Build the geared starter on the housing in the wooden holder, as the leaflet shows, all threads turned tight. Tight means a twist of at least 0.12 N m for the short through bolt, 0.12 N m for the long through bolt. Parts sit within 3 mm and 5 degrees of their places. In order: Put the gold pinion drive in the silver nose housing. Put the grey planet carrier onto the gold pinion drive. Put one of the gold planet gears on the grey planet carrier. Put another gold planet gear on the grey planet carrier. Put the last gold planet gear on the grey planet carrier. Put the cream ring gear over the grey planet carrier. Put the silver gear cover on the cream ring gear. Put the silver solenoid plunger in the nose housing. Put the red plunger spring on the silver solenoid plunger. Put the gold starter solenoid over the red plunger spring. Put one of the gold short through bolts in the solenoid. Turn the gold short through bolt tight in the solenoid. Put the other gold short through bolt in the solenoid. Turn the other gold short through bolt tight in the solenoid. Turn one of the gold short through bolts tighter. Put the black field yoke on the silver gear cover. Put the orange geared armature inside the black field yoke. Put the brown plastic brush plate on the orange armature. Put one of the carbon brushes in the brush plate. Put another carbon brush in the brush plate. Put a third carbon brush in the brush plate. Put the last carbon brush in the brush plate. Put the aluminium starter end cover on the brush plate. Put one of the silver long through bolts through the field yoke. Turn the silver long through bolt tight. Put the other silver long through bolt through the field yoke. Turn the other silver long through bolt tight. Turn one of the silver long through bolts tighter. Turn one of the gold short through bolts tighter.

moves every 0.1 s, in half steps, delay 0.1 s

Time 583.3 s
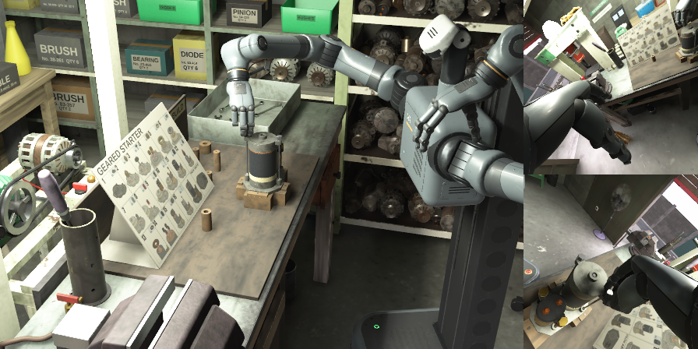C530 R491712672501600497500497400007t516536624i525561625m506558624r487540564e554681749 L594656546500600500600500508096t517513622i529394623m506393625r482393621e659686535

R504498498498598502500t502512496i499493497m500496498r500500497
R502500498498594500500t502513496i499492497m500495498
R502498496498594500500r500500497
R500498496500594500500r500500497e510472495
R499498494500596500500
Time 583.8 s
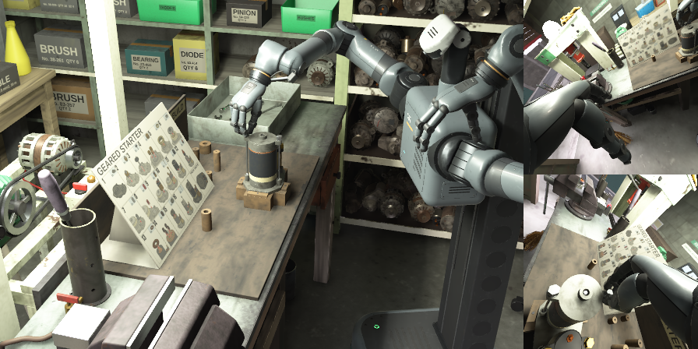C530 R491712671497600498422496438006t516537624i525561625m506558624r487540560e567674760 L594656546500600500600500508096t517513622i529394623m506393625r482393621e659685535

R497500494500600500500
R497500494500602500500r500501498
R495498494502604500500e449476428
R495500494502604500500
R496500496502604500500r500502499e451478408
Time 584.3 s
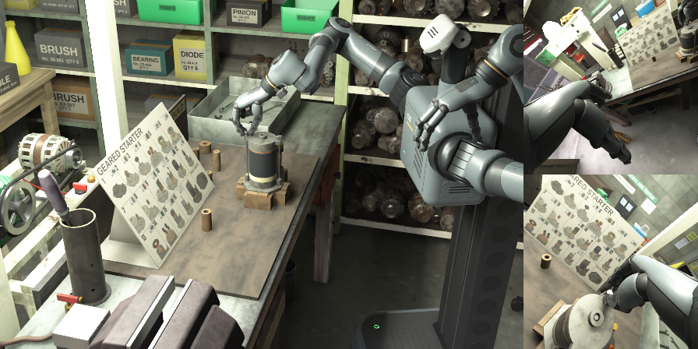C530 R491712671497600501403496525006t516537624i525560624m506558624r487541557e559668749 L594655546500600500600500508096t517513622i529394623m506393625r482393621e659685535

R496500496502588500500
R496500498502564500500e476486436
R496500498502538500500
R496500498502516500500e496490478
hold
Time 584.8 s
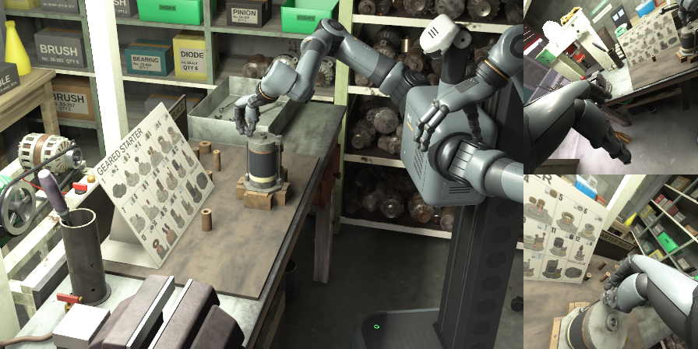C530 R491712671497600504434495575006t516537624i525560624m506558624r486543556e551664732 L595656546500600500600500508096t517513622i529394623m506393625r482393621e659686535

hold
Rt503513496i499494498
Rt502506498i500497499m500498499
Rt500499500i500501500m500501500
hold
Rt500499500i500502500m500502500
Rt500498500i500502500m500502500
R500500500t501497500i500504500m500504500
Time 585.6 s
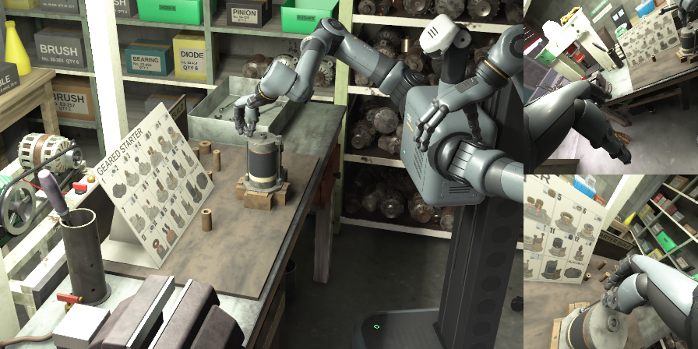C530 R490712670497600504434495575011t515534624i525562625m506560624r486543556e551663731 L594656546500600500600500508096t517513622i529394623m506393625r482393621e659685535

Rt501494500i500504500m500506500r500498504
Rt502494499i500502500r500499505
Rt502494499m500502500r500499505
Rt501498500i500499500m500499500r500499506
Rt500501500m500499500r500499505
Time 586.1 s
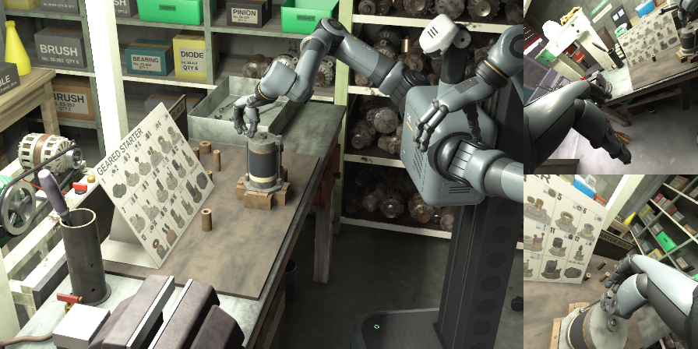C530 R490712670497600504434495575022t517527623i525565625m506566624r487542561e551663731 L594656546500600500600500508096t517513622i529394623m506393625r482393621e659685535

Rr500499504
R500498500500494500500
R500498500500482500500r500500501
R500500502500454500500
R502500504500424500500
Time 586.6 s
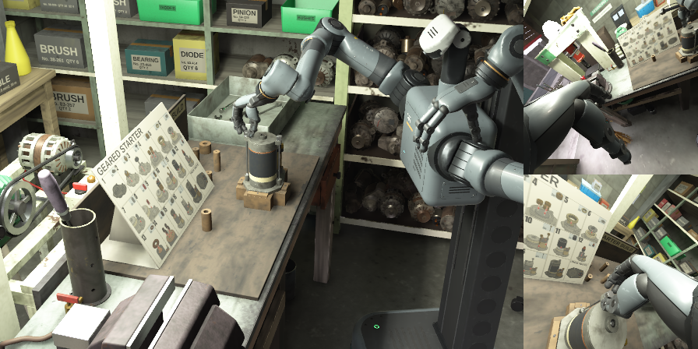C530 R490712670497600504427495568020t517529623i525565625m506565624r487540566e552663732 L594656546500600500600500508096t517513622i529394623m506393625r482393621e659685535

R504500504500404500500e544516588
R504500504498398500500
R502498504498396500500
R500498504500396500500e548522566
R500500504500400500500
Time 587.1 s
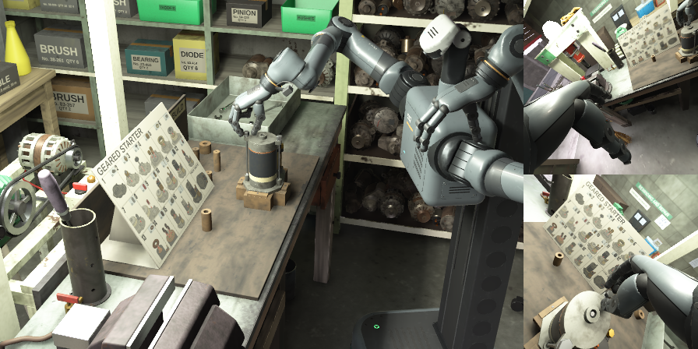C530 R491712671496600500401496486020t517529623i525564625m506565624r487540566e562668752 L594656546500600500600500508096t517513622i529394623m506393625r482393621e659686535

R500498504498404500500
R498498504498406500500
R498498504500406500500
R498500502500406498500e464536485
R498500500500402498500
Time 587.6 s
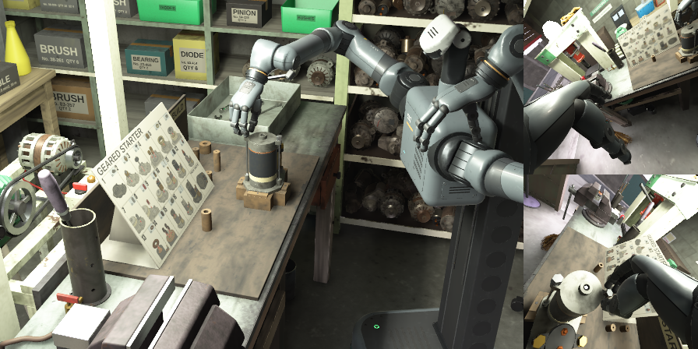C530 R491712672497600498448497414020t517529623i525564625m506565624r487540566e566673759 L594656546500600500600500508096t517513622i529394623m506393625r482393621e659686535

R496502500500398498500
R496500500500396498500
R498500500500402498500e438520421
R500500500500426498500
R500500500502452500500
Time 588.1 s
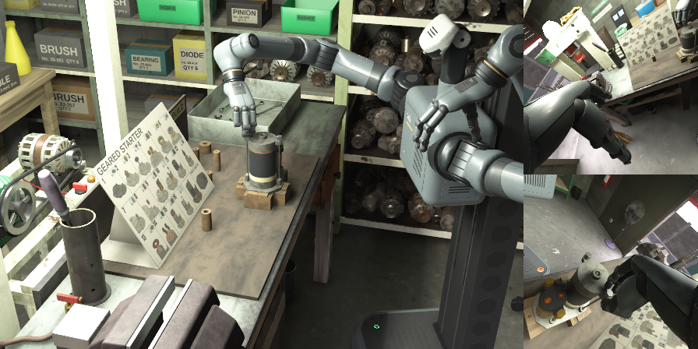C530 R490712672501600496534496406020t517529623i525564625m506565624r487540566e551682745 L594656546500600500600500508096t517513622i529394623m506393625r482393621e659685535

R502500500502476500500
hold
R500500502
hold
hold
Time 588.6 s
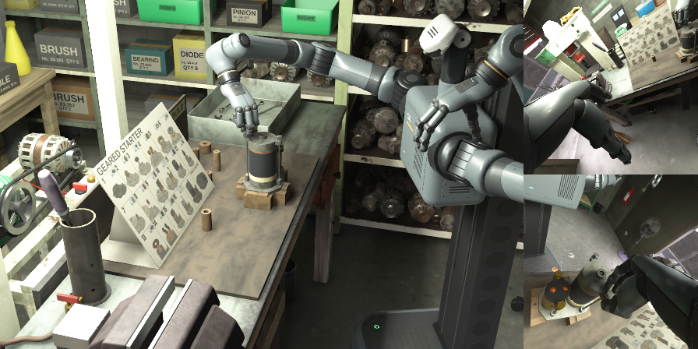C530 R490712672502600497548496413020t517529623i525564625m506565624r487540566e547683739 L594656546500600500600500508096t517513622i529394623m506393625r482393621e659685535

Ri500499500m500499500
Rt500504500i500495500m500495500
hold
R500500500500502500500i500495500m500495500
R502500500500512500500t500503500i500499500m500495500
R502500502500528500500t500503500i500501500m500495500
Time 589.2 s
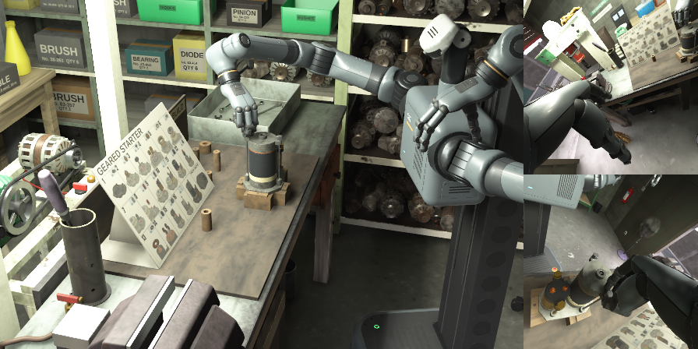C530 R490712672502600497547496412012t517532623i525560625m506560625r487540566e547683739 L594656546500600500600500508096t517513622i529394623m506393625r482393621e659685535

R502500502500558500500t500503501i500501500m500500499e537488557
R502500502500586500500t500501500i500498500m500498499
R504498502498600500500t500506498i500495499m500495498r500500498
R504498500498604502500t501510496i499492498m500493497r500500497e566466562
R502498498498600502500t501510496m500493497
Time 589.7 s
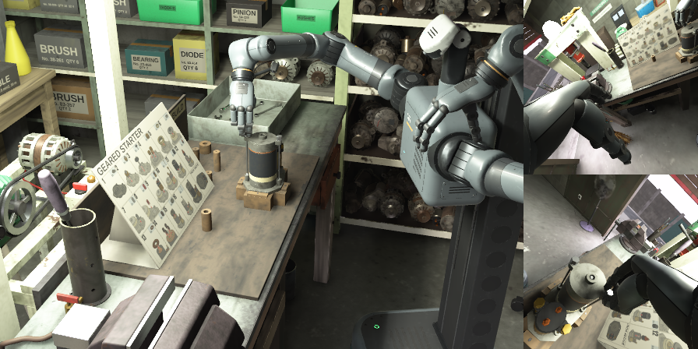C530 R491713672499600497472497404007t517536623i525560625m506558625r487540565e561678756 L594656546500600500600500508096t517513622i529394623m506393625r482393621e659685535

R502498498498596502500t501510497i499492497m500492497r500500497
R502498498498594500500r500500497
R502498498498592500500
R500498498500596502500r500500497
R500498496500600502500e475476464
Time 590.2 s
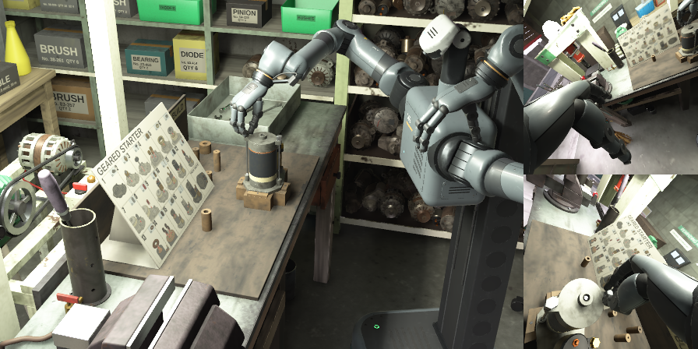C530 R491713671497600498412497452006t517536623i525559624m506557625r487540561e567673759 L594656546500600500600500508096t517513622i529394623m506393625r482393621e659685535

R500498496500602502500
R498498496500604500500r500501498
R498498496500604500500e450474416
R498500496500604500500
R498500496502588500500m500494497r500501498
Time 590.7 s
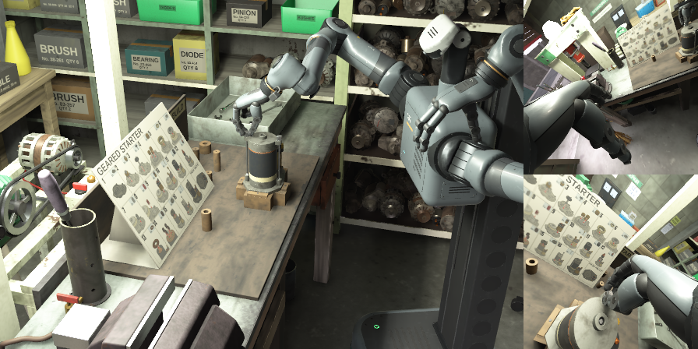C530 R491712671496600502410496543006t517536623i525558624m506557625r487541558e557667745 L594656546500600500600500508096t517513622i529394623m506393625r482393621e659685535

R498500498502562500500e476486438
R498500498500536500500
hold
hold
hold
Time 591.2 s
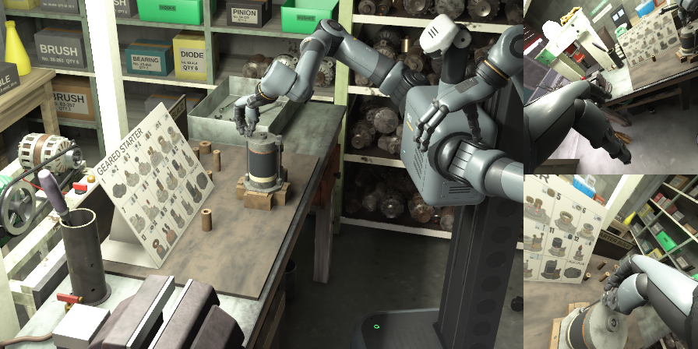C530 R490712671497600504434495575006t517536623i525558625m506557625r486543556e551664731 L594656546500600500600500508096t517513622i529394623m506393625r482393621e659685535

Ri500495499r500501500
R500498498500500500500t501505499i500497500m500497499
Rt500499500i500500499m500500499r500499500
Ri500501499m500501500r500499500
Rt500498500i500502500m500502500
Rt500498500i500502500m500502500
Rt500497500i500503500m500503500
Rt500496500i500505500m500506500r500499504
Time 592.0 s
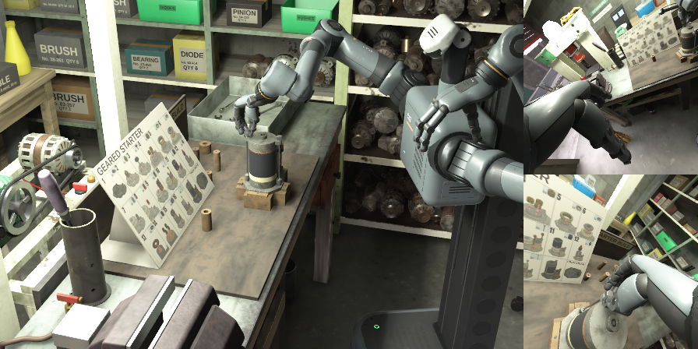C530 R490712671497600504434495575011t516533623i525561624m506560625r487542556e551664731 L594656546500600500600500508096t517513622i529394623m506393625r482393621e659685535

Ri500504500m500506499r500499505
Ri500502500r500499505
Rm500501500r500499506
Rm500499500r500499505
Rr500500504
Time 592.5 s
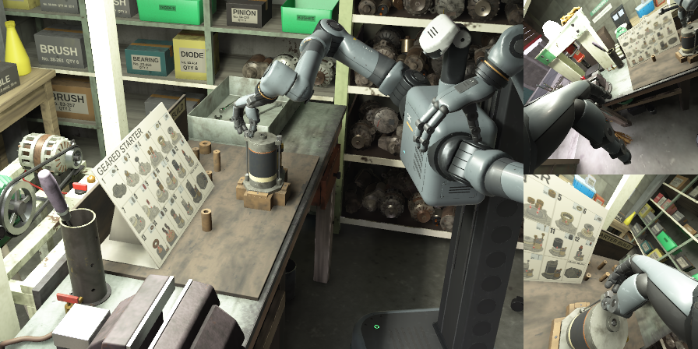C530 R490712670497600504434495575020t516530623i525565624m506566624r487540563e551664731 L594656546500600500600500508096t517513622i529394623m506393625r482393621e659685535

R500500502500494500500m500499500r500500502
R500500502500482500500e509496515
R500500502500454500500
R502500502500422500500
R504500504500404500500e542516586
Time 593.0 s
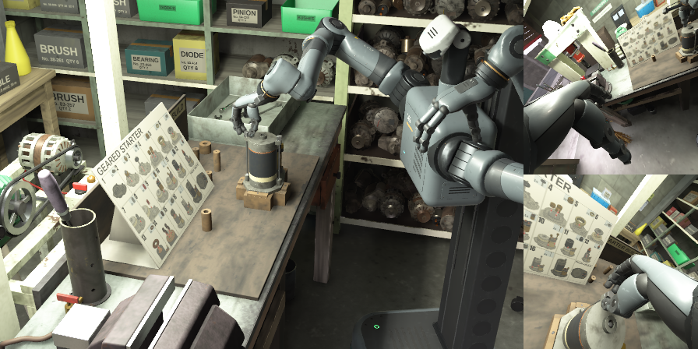C530 R490712670497600503418495557019t516529623i525565624m506565624r487540566e553664735 L594656546500600500600500508096t517513622i529394623m506393625r482393621e659686535

R505500506500398500500
R502498504500398500500
R500500504500398500500
R500500504498400500500e538516545
R500500504498402500500
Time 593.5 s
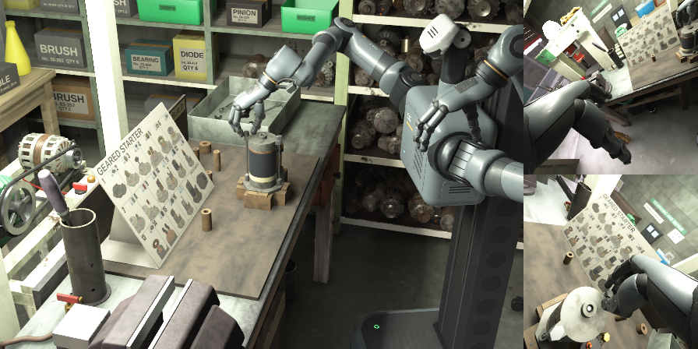C530 R491713671496600500405496468019t516529623i525565624m506565624r487540566e564670755 L594656546500600500600500508096t517513622i529394623m506393625r482393621e659685535

R498498504498406500500
R498498502498408498500e482532500
R498500502500406498500
R496502502500400500500
R496500500500398500500
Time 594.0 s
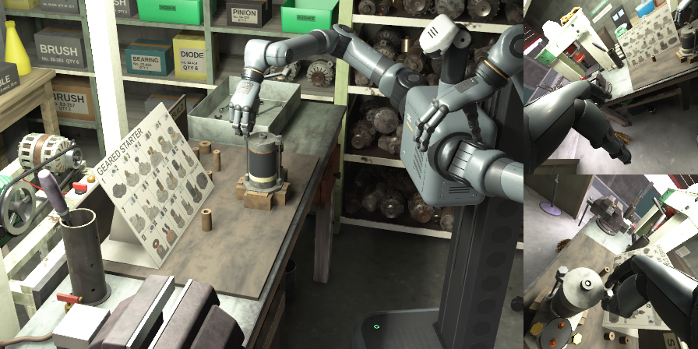C530 R491712672498600497473497404019t516529623i525565624m506565624r487540566e561678756 L594656546500600500600500508096t517513622i529394623m506393625r482393621e659685535

R498500500500396498500
R498500500500404498500
R498500498500426498500e453510430
R500502500502452498500
R502500502502476500500
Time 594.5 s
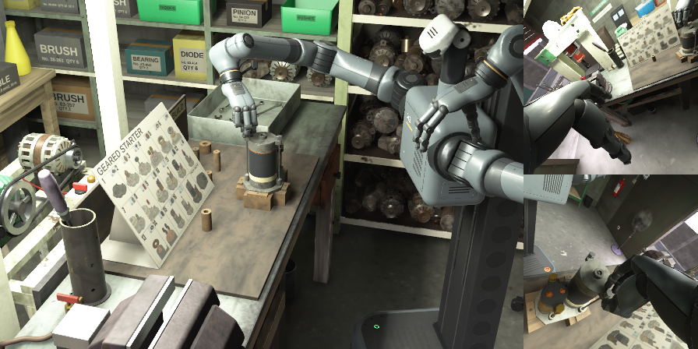C530 R490712672502600496545496411019t516529623i525565624m506565624r487540566e547683740 L594656546500600500600500508096t517513622i529394623m506393625r482393621e659685535

hold
hold
R500500500
hold
hold
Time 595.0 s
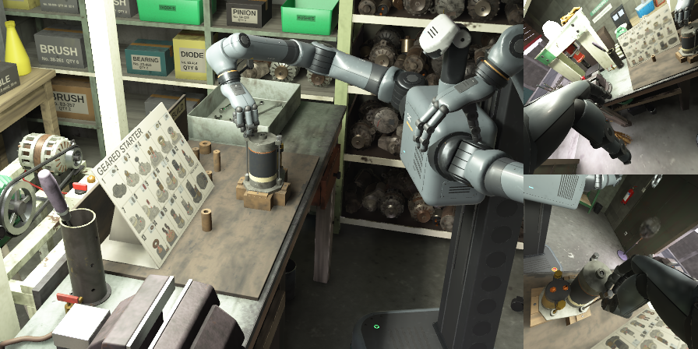C530 R490712672502600497548496413019t516529623i525565624m506565624r487540566e547683739 L594656546500600500600500508096t517513622i529394623m506393625r482393621e659685535

Rt500503500i500497500m500496500
Rt500504500i500496500m500495500
Rm500495500
R500502500502502500500t500504500i500496500m500495500
R500500500500512500500t500503500i500501500m500495500
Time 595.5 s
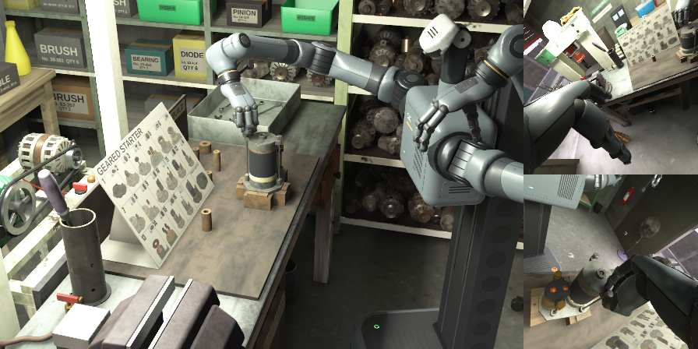C530 R490712672502600497548496412012t516533623i525562625m506560625r487540566e547683739 L594656546500600500600500508096t517513622i529394623m506393625r482393621e659685535

R500500502500528500500t500503500m500500499
R502500502500558500500t501501499i500498499m500499499
R504498502500586500500t501506498i500495499m500496498r500500499e555480575
R506498499498600500500t502510496i499493498m500493497r500500497
R504498500498604502500t501511496
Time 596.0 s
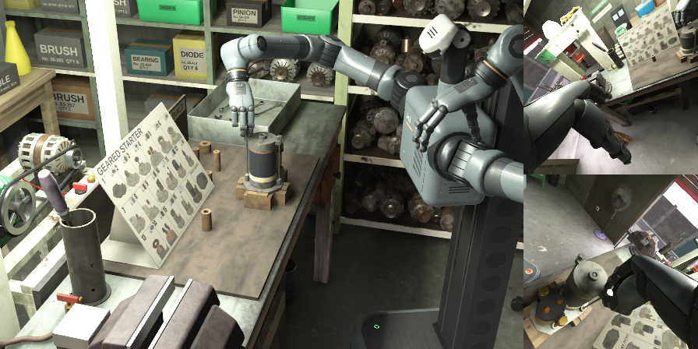C530 R491713672501600497500497400008t517535623i525561624m506559625r487540566e554681749 L594656546500600500600500508096t517513622i529394623m506393625r482393621e659685535

R504498498498600502500t501510497m500493497r500500497
R504498498498596502500r500500497e545466528
R502498496498594500500i500495499
R502498496498594500500r500500497
R500498496500596502500r500500497
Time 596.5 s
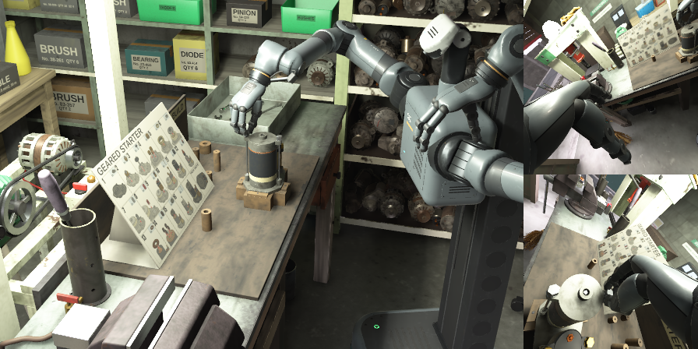C530 R491713672498600498422497438006t516537622i525560624m506558624r487540561e566673759 L594656546500600500600500508096t517513622i529394623m506393625r482393621e659685535

R499498494500598502500
R497498494500602502500e461476447
R495498494500604500500t502510497i500495498r500501498
R495498494500604500500
R496498496500602500500e453478410
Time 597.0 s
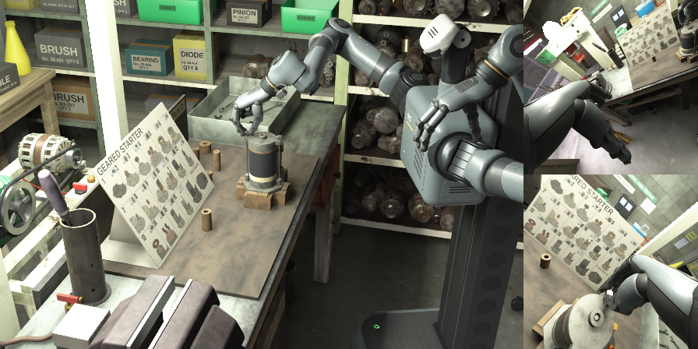C530 R491713671497600501403497525006t516536623i525559624m506557624r487541558e559669749 L594656546500600500600500508096t517513622i529394623m506393625r482393621e659685535

R496498496502588502500t503511497r500502499
R496498496502564500500e482474433
R498498498502536500500
R498498498500514500500e500484480
R498498498500504500500
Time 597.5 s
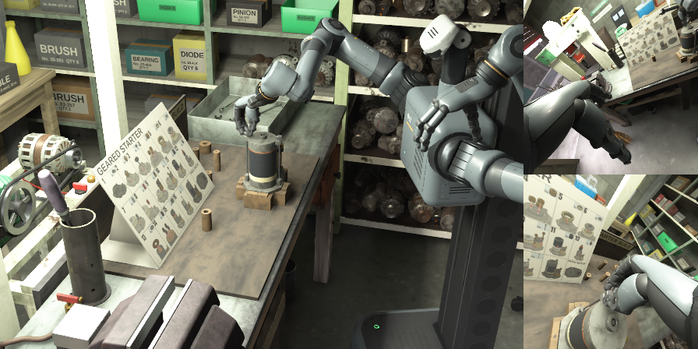C530 R491713671497600504434495575006t516536623i525559624m506558624r486543556e552663731 L594656546500600500600500508096t517513622i529394623m506393625r482393621e659685535

hold
Ri500496499
Rt501505499i500498500m500497499
Rt500499500i500501500m500501500
hold
Rt500498500i500502500m500502500
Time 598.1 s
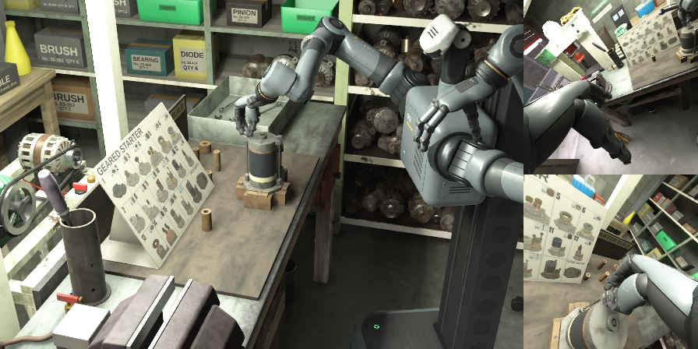C530 R490712671497600504435495576008t515535623i525559624m506558625r486543556e552662730 L594656546500600500600500508096t517513622i529394623m506393625r482393621e659686535

Rt500498500i500502500m500502500
Rt500497500i500504500m500503500
Ri500502500m500503500
R500500500i500501500m500503499
Ri500499500
Rt501499500r500499502
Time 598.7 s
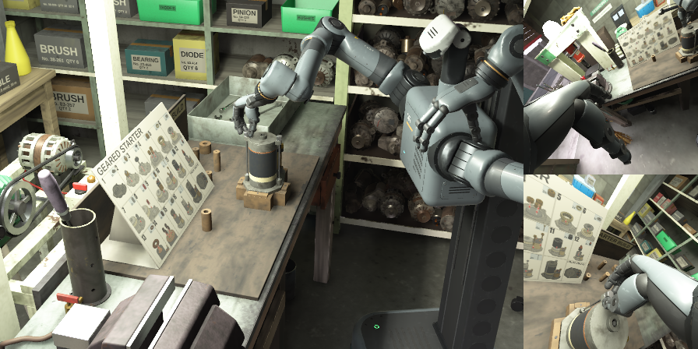C530 R490712670497600504435495576016t515531623i525563624m506563624r486543556e552662730 L594656546500600500600500508096t517513622i529394623m506393625r482393621e659686535

Rt501498500i500501500m500501500r500499505
Rr500499505
R500500500500492500500m500500501r500499505
R500500500500480500500i500501501r500499505
R502500502500454500500r500499505
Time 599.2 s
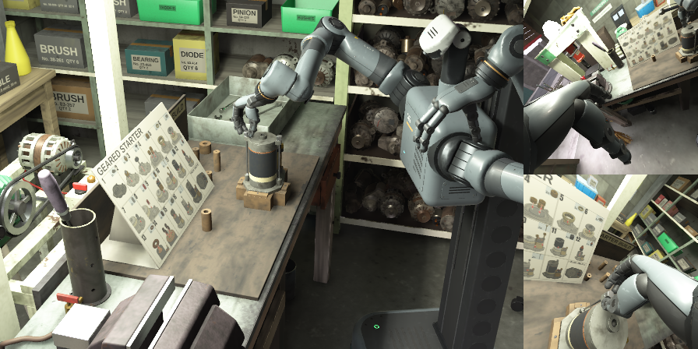C530 R490712670497600504432495573018t516530623i525564624m506564624r487541562e552662731 L594656546500600500600500508096t517513622i529394623m506393625r482393621e659686535

R502500504500424500500
R504498504500404500500e544514586
R504498504500398500500t501499501
R502500504500396500500
R500500504498396500500
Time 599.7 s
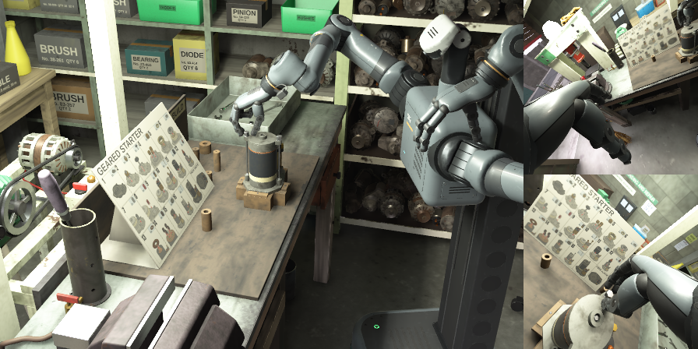C530 R491712671496600502400496505019t517529624i525564625m506564625r487540566e560666748 L594656546500600500600500508096t517513622i529394623m506393625r482393621e659686535

R500500504498398500500e539518549
R501500506498402500500
R498500504498406500500
R496500502498406500500e482532500
R496500502500406498500
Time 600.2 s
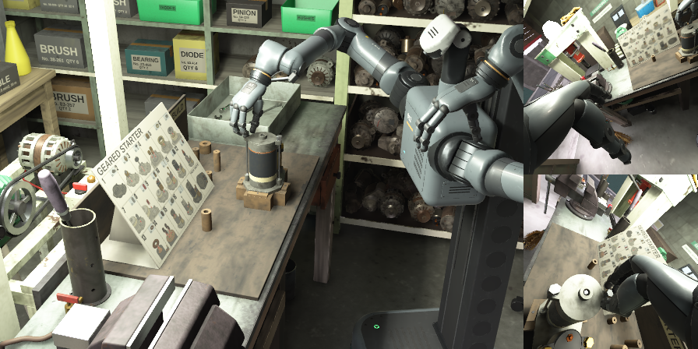C530 R491712672497600498434496425019t517529624i525564625m506564625r487540566e568671759 L594656546500600500600500508096t517513622i529394623m506393625r482393621e659685535

R498500502500402498500
R498498500500398498500
R498500500500396498500
R498502498500402498500
R498502498500426498500
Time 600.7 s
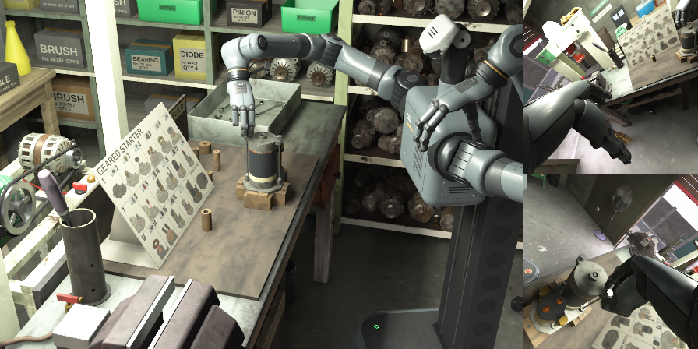C530 R491712672500600496520496402019t517529624i525564625m506564625r487540566e554680749 L594656546500600500600500508096t517513622i529394623m506393625r482393621e659686535

R500500500500452498500e471502450
R502498500502476500500
hold
hold
hold
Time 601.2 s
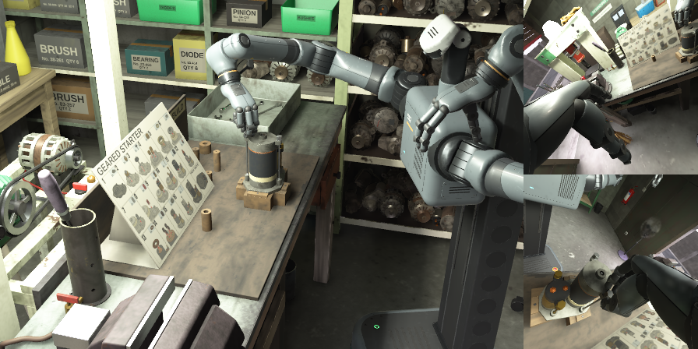C530 R490712672502600497549496413019t517529624i525564625m506564625r487540566e547682739 L594656546500600500600500508096t517513622i529394623m506393625r482393621e659685535

Rt499503500i500497500m500498500
Rt499507500i499494500m500495500
Ri499493500m500494500
R500500500500502500500t500507500m500494500
R500500502500512500500t500507499i500499499m500497499
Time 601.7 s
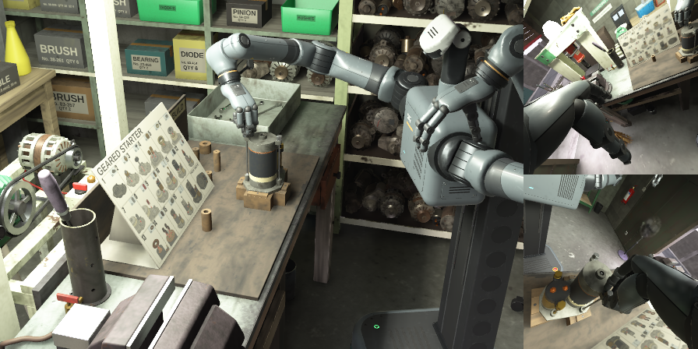C530 R491712672502600497548497413010t516534624i525560626m506560625r487540566e547682738 L594656546500600500600500508096t517513622i529394623m506393625r482393621e659685535

R500500502500528500500t501505498i500495498
R500500500500558500500t501510497i499492498m500497498r500500498
R502500500498586500500t502510497i499491498m500496498r500500497e555482575
R504498500498600500500t502510496m500496498
R502500500498602500500t502512496i499491497m500496498r500500497
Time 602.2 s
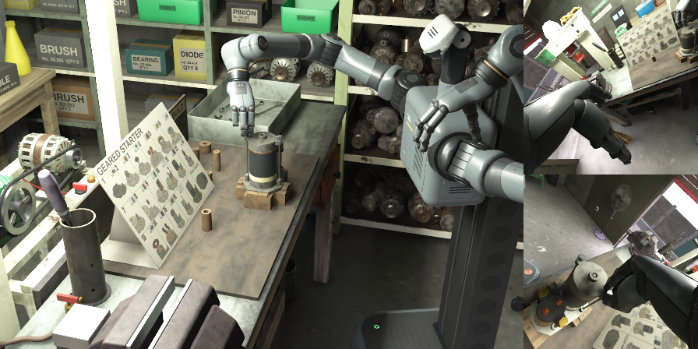C530 R491712672500600497500497400007t516536624i525560626m506558624r487540564e554680749 L594656546500600500600500508096t517513622i529394623m506393625r482393621e659686535

R502500498498600502500t502512496m500495498r500500497
R502500498498596502500t502513495i499490496e545468528
R500500498498594500500r500500497
R500500498500594500500
R500500496500596500500r500501497
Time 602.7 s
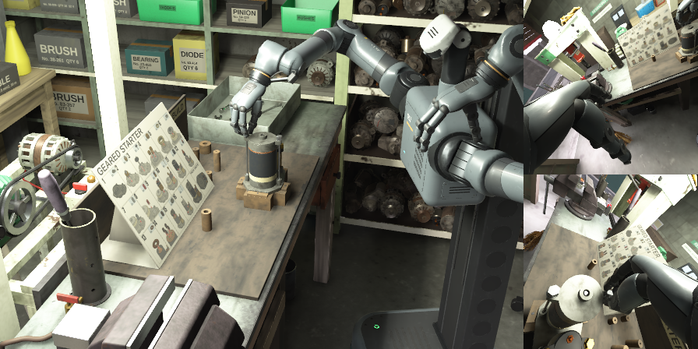C530 R491713671497600498422496437006t516536623i525559625m506558624r487541560e567673759 L594656546500600500600500508096t517513622i529394623m506393625r482393621e659685535

R500498496500600500500e475478464
R498498496500602500500
R498498496500604500500r500501498
R498498496500604500500e450474418
R496500496500604500500
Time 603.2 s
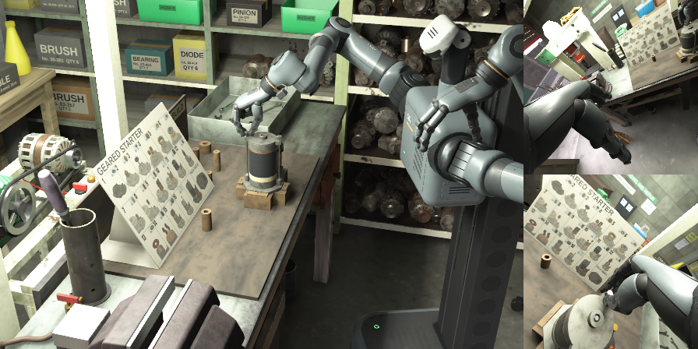C530 R491713671496600501403496525006t516536623i525558625m506558624r487542557e559668749 L594656546500600500600500508096t517513622i529394623m506393625r482393621e659686535

R498500496502588500500
R498500498502564500500e478484436
R498500498500538500500
hold
Rt504514496i499492497r500501500
